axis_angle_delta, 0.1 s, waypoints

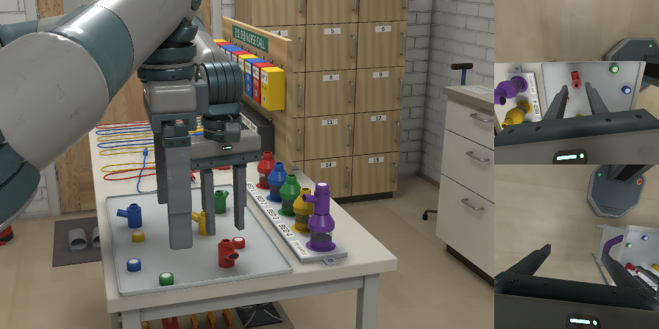R 446 -348 251, 0 0 -100, 0 100 0, 128. L 568 -23 85, 1 0 -100, -99 -17 -1, 44. Base. Camera 378 -1045 540, 21 93 -31, 97 -23 -1

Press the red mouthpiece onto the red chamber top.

right position: 0.0 0.0 0.0; rotation: -0.54 -0.84 -0.04 0.1
left position: 0.0 0.0 -0.1; rotation: 0.35 -0.10 -0.93 0.2
base: 0.0 0.0 0.0
